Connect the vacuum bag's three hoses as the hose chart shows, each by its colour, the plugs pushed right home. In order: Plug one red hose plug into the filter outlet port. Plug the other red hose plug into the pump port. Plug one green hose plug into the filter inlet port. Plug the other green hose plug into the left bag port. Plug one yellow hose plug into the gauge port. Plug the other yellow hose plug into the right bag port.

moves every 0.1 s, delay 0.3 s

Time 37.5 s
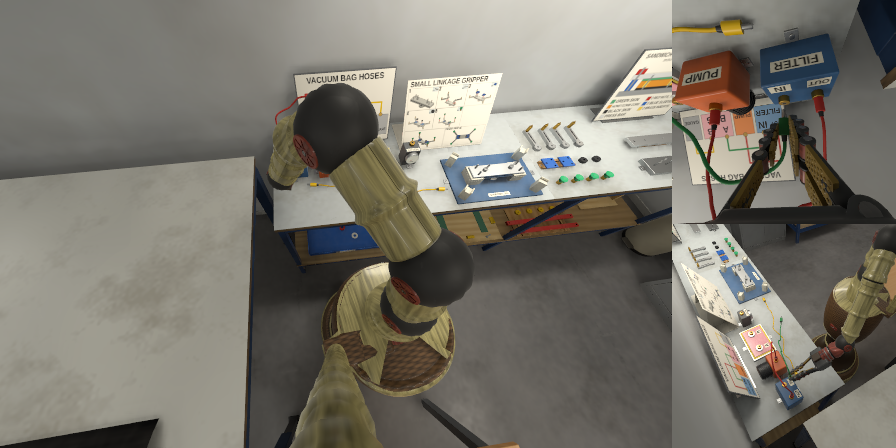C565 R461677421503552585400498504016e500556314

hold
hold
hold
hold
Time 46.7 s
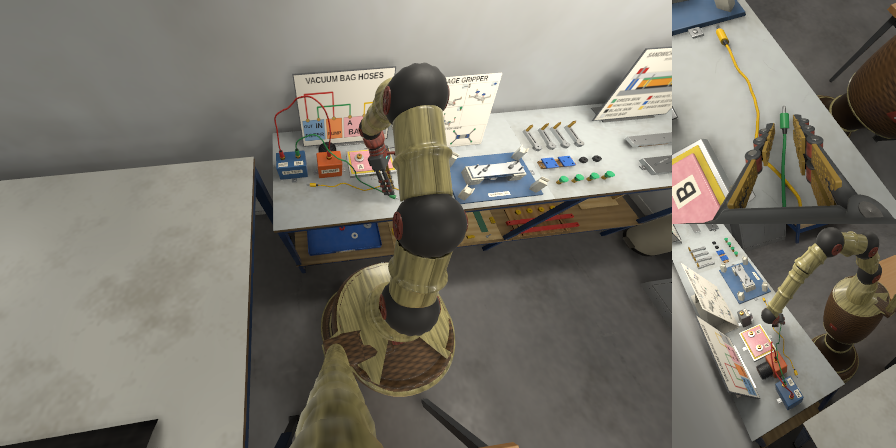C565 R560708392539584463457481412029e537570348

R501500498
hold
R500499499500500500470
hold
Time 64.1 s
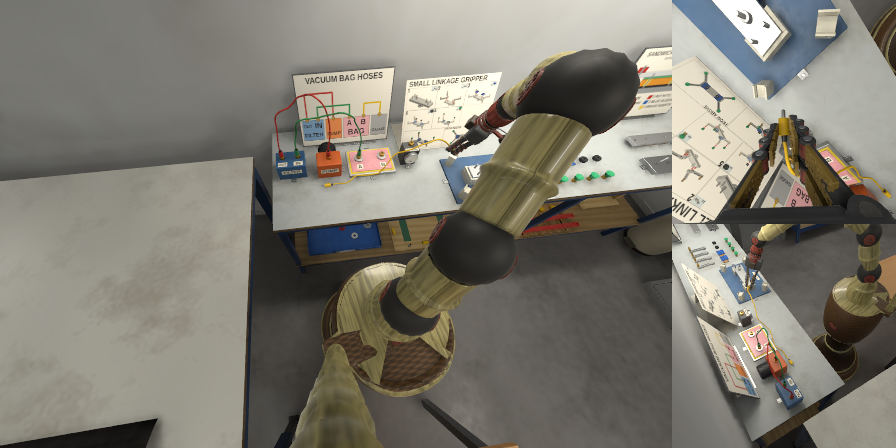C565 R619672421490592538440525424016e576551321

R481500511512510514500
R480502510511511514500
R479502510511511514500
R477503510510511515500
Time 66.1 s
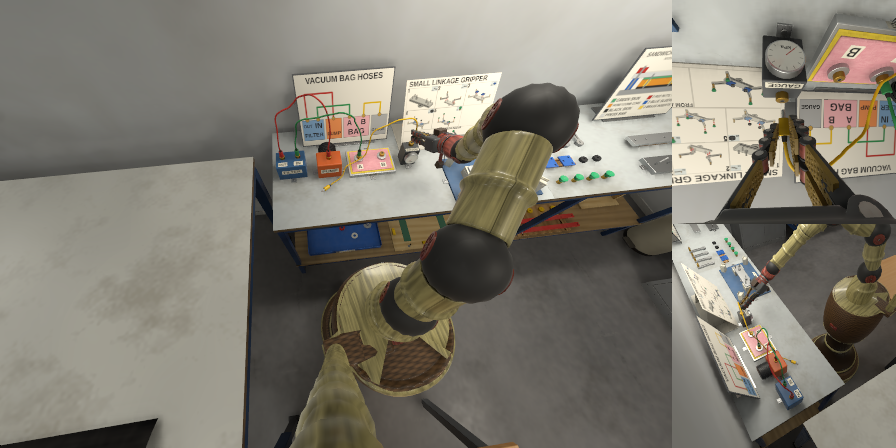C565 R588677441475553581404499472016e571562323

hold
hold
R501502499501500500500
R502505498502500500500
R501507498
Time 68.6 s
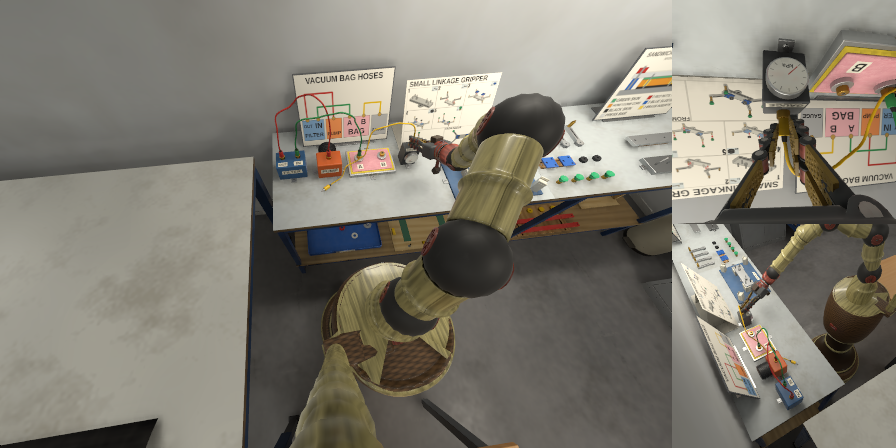C565 R588686441475552582404499471016e573568326

hold
hold
hold
R499500499
R499494491499501501500
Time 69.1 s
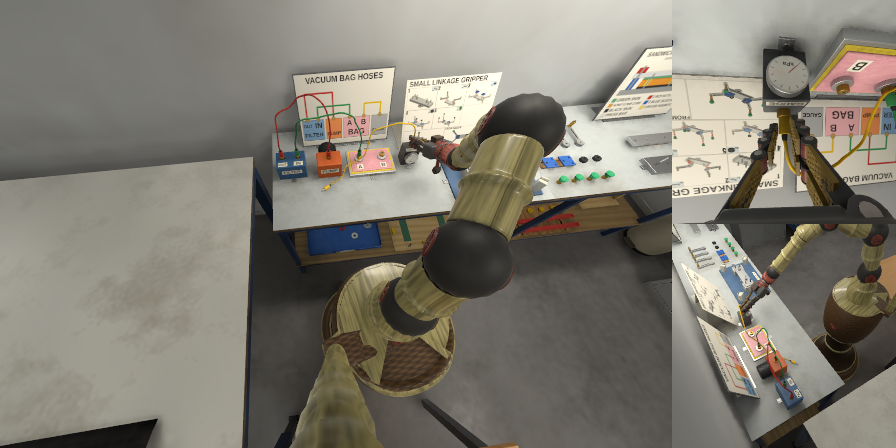C565 R588684441475551582404500471025e573567326

R499483475497501503500
R495476464494502505500
R486479464489502509500
R475489471486502512500
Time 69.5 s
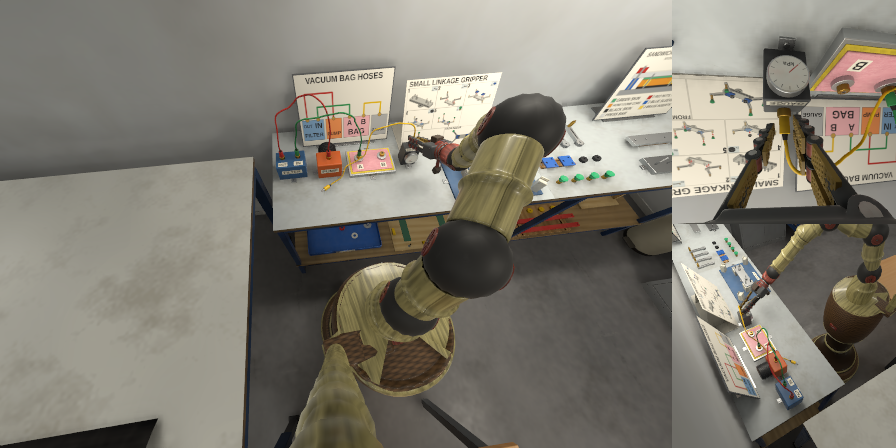C565 R588684439475552582404498472029e572564322

R468498480484502513500
R464503486484502513500
R463504488484502512500
R463504488485502512500
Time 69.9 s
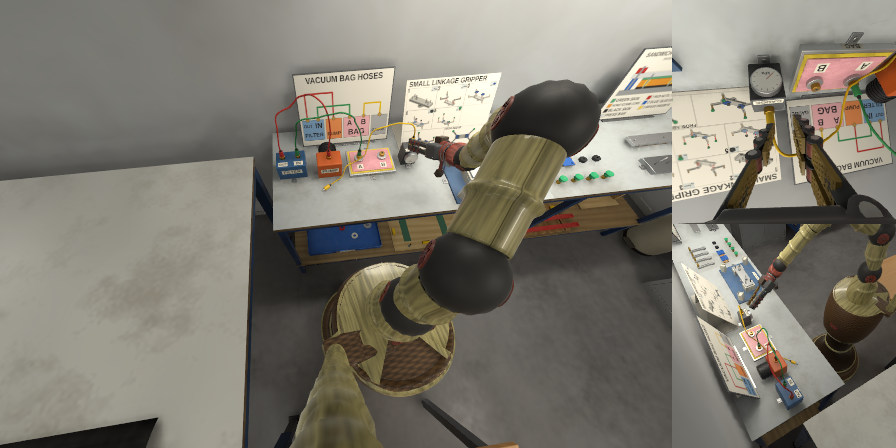C565 R582677427471560575404482477029e568554317

R462505488485502513500
R462506488484502513500
R463506489484502512500
R463506489484502511500
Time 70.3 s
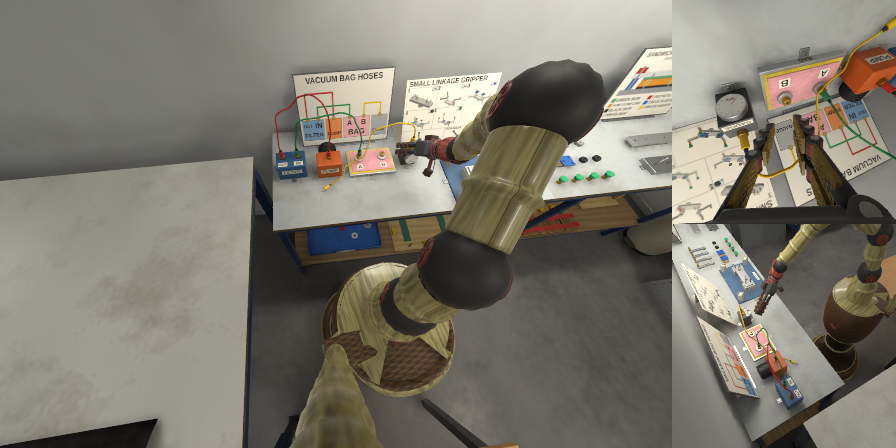C565 R568679422462569562409462486029e565551319

R463505489484502511500
R463505489483502510500
R463506489483503509500
R463505490482503508500
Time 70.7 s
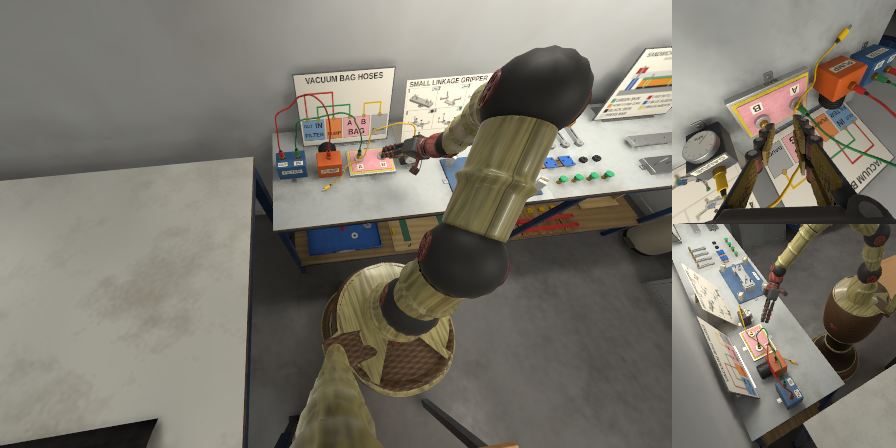C565 R553682419452574548416446500029e561550323

R463505490482503507500
R464505491482504505500
R465505490481504503500
R466504490481505502500
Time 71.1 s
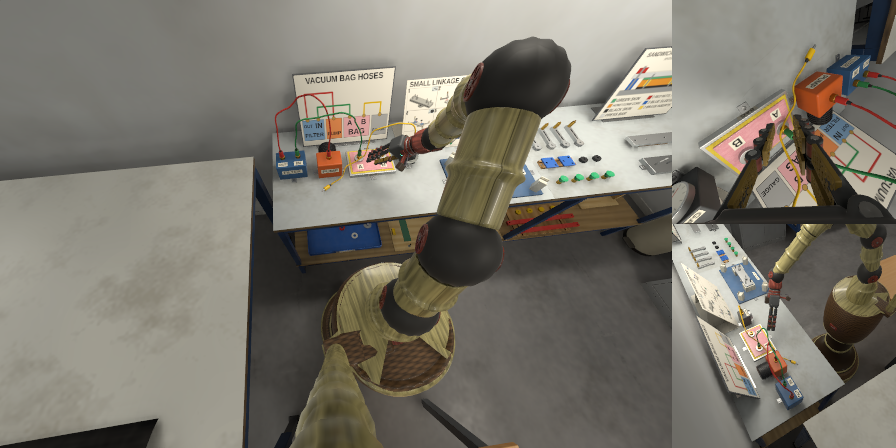C565 R538685415445577532423438518029e557551329

R467504491481505501500
R468505492482505499500
R469506492482505498500
R471507492482506498500
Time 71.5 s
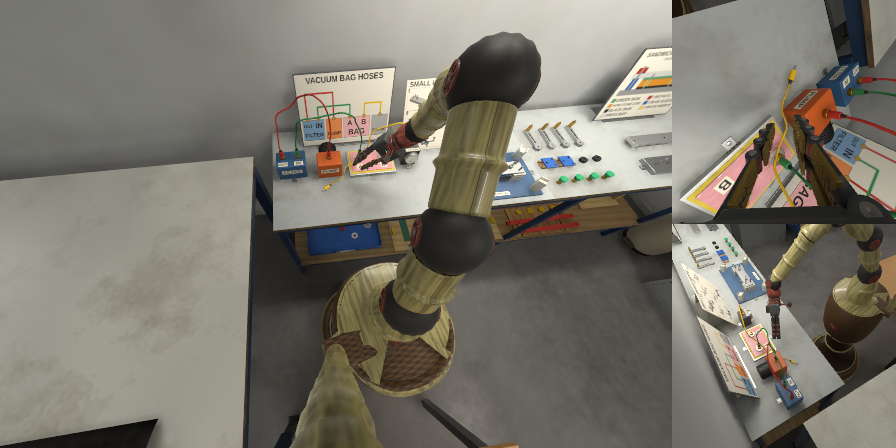C565 R524688411443581514428442538029e551552334

R472508492482507497500
R474510492482507496500
R475512492482507496500
R478515493484507497500
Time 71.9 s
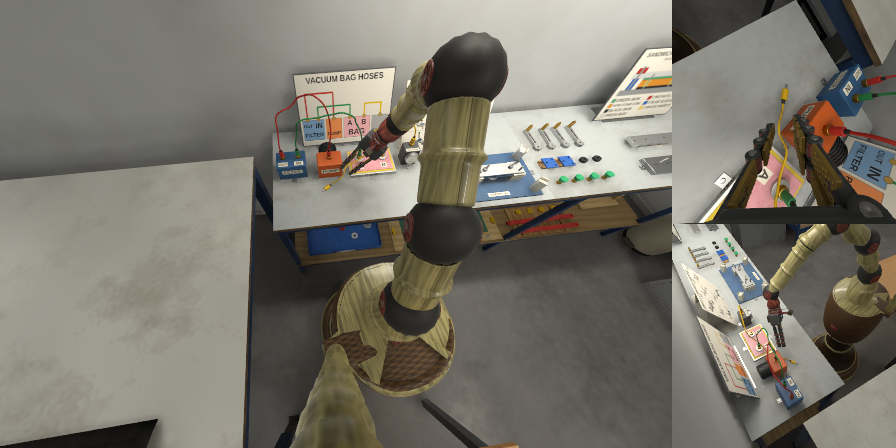C565 R512691409446584497430457557029e545555340

R480518493486506497500
R486515494491505498500
R493507496496502499500
hold
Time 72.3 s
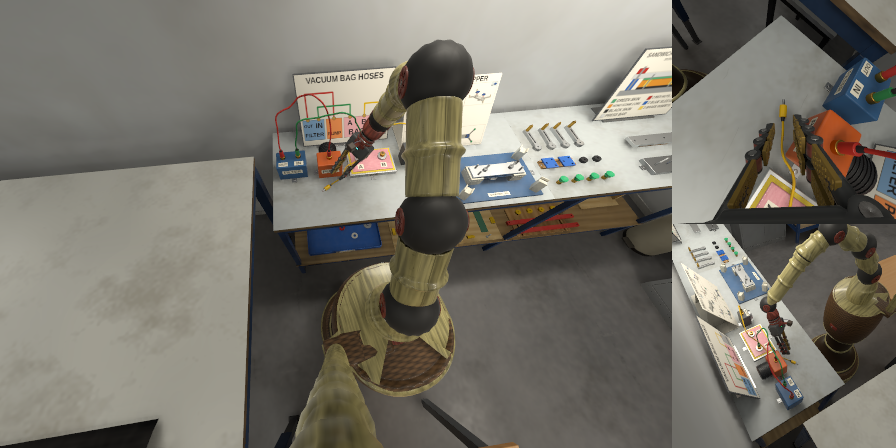C565 R503697406449584482435476572029e539562347

R501497499
hold
hold
hold
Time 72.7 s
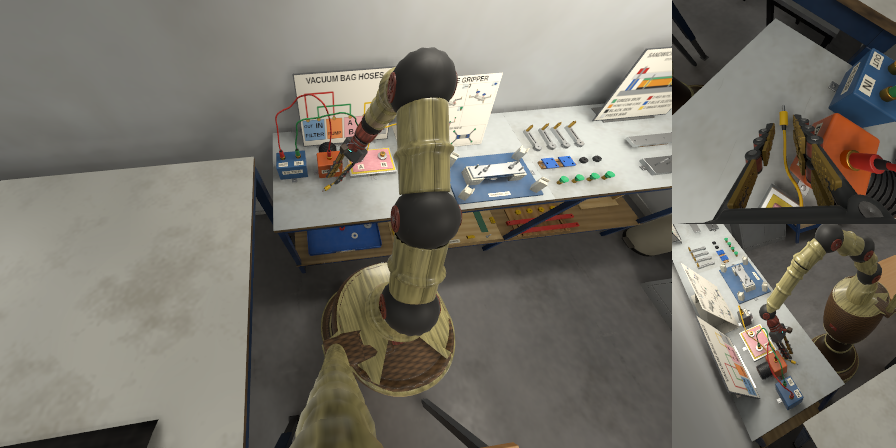C565 R500701405450584478436482575029e538564348

R501499499
hold
hold
hold
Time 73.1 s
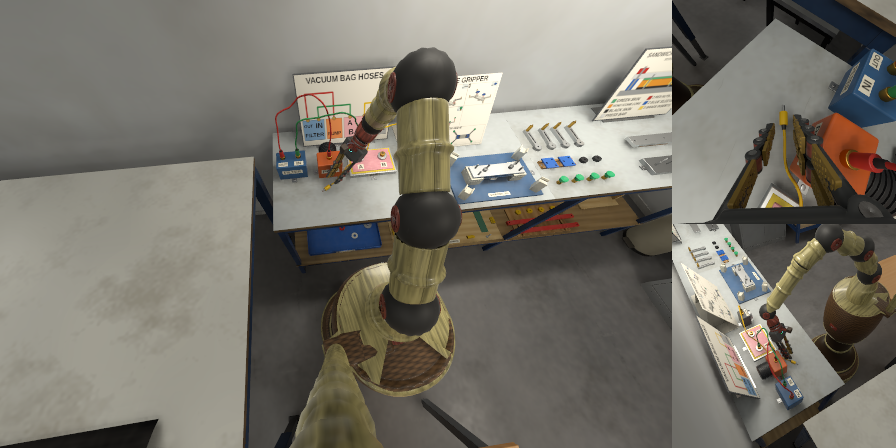C565 R500701405450584478436481575029e538564349

R494510496500501500500
R488521493
R486525492500501500500
R489518495500501500500
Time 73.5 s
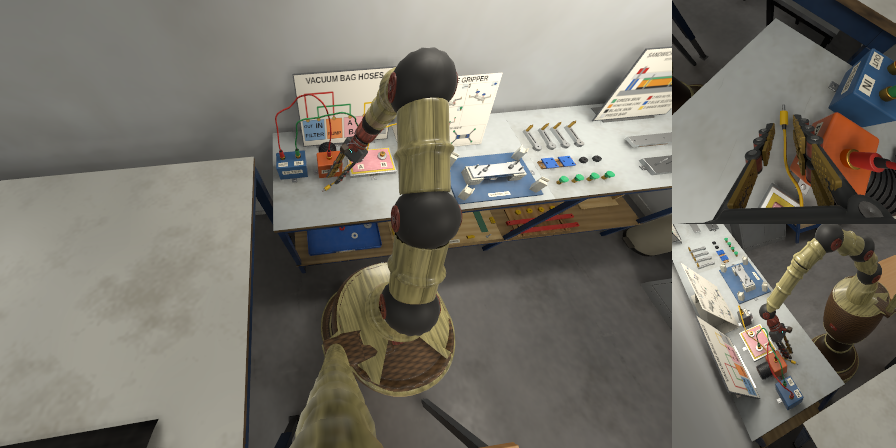C565 R499702405450584479437481575029e537565349

R493511495
R496506496
R498502497
hold
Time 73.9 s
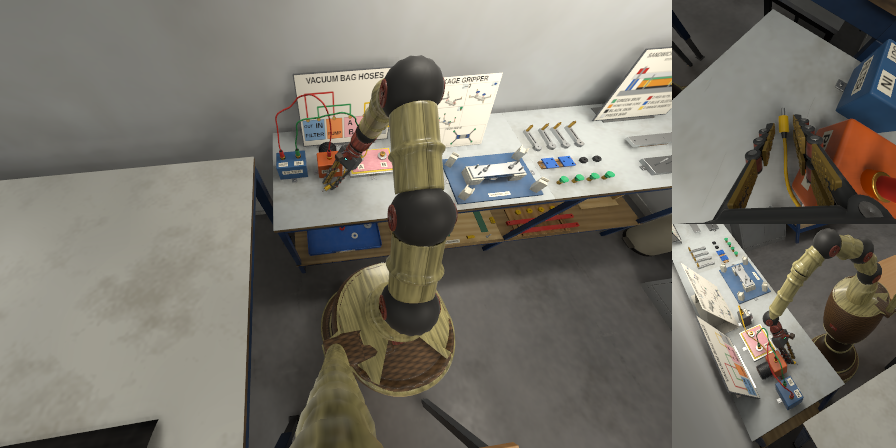C565 R495710403450584478437482576029e535569352

hold
R501499499500500500470
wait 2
R500498500
hold
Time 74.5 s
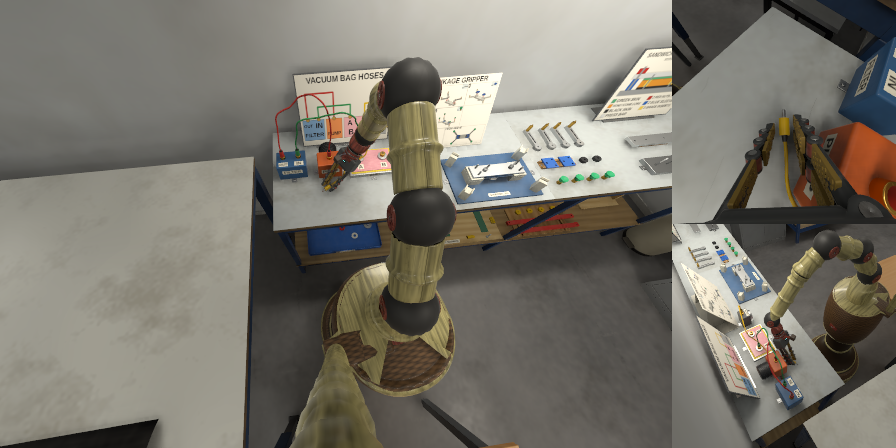C565 R494711402450584479437482576029e534570352

R500498499
hold
hold
hold
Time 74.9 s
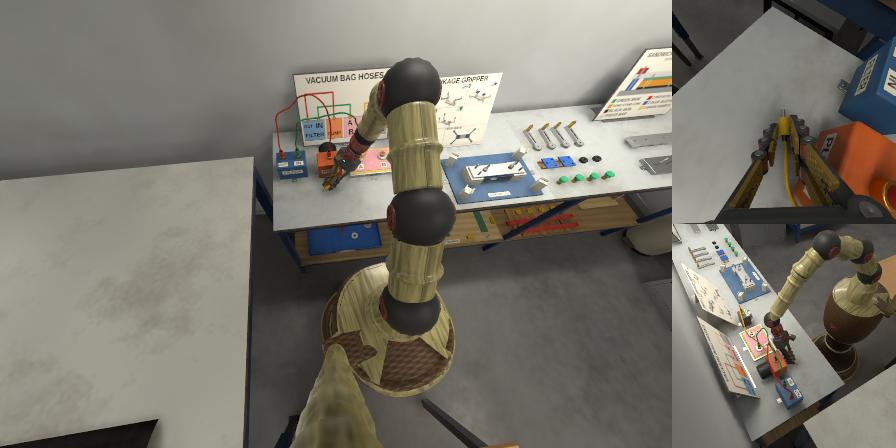C565 R494711402450584479437482576017e534570352

hold
hold
R502482500502497498500
R504467500504494495500
